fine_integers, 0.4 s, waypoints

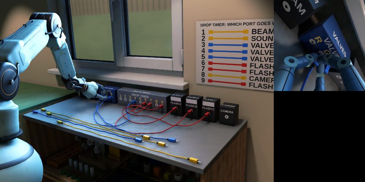R 666 249 51, 85 -4 -53, 22 -88 42, 3, tips 0 -12 146, 3 1 142, -11 9 147. Base. Camera -403 -844 484, 76 60 -27, 61 -79 -6
66599,24890,5105,24696,5869,13458,334,0,-1150,14601,291,147,14181,-1111,891,14686,0,0,0

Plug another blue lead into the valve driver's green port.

67865,24873,4995,24687,5863,13481,280,0,545,13607,-798,-446,13398,1192,-719,13058,62,-51,-3
